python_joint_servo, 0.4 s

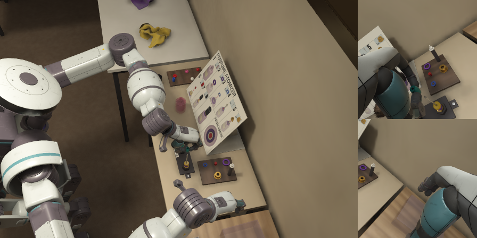R joints 126 91 -60 105 89 -83 14, 619 -598 296, 0 0 -100, 100 0 0, 119, tips 21 -14 152, 30 130 154, 6 130 155. L joints 134 6 -86 102 60 -91 86, 674 -260 159, 4 0 -100, -98 17 -4, 3, tips 24 -40 133, 28 -71 135, 9 -56 79. Torso joints 275. Camera 306 -910 1409, 26 53 -81, 91 -41 3
right.servo_j([2.202, 1.584, -1.042, 1.825, 1.548, -1.451, 0.246])
right.gripper.move(0.119)
right.move_thumb(0.021, -0.014, 0.152)
right.move_index(0.030, 0.130, 0.154)
right.move_middle(0.006, 0.130, 0.155)
left.servo_j([2.346, 0.096, -1.506, 1.784, 1.039, -1.582, 1.499])
left.gripper.move(0.003)
left.move_thumb(0.024, -0.040, 0.133)
left.move_index(0.028, -0.071, 0.135)
left.move_middle(0.009, -0.056, 0.079)
torso.move(0.275)

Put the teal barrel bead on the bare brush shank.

right.servo_j([2.202, 1.583, -1.042, 1.826, 1.547, -1.452, 0.247])
left.servo_j([2.329, 0.086, -1.538, 1.801, 0.987, -1.585, 1.524])
left.gripper.move(0.000)
left.move_thumb(0.027, -0.049, 0.129)
left.move_index(0.029, -0.063, 0.131)
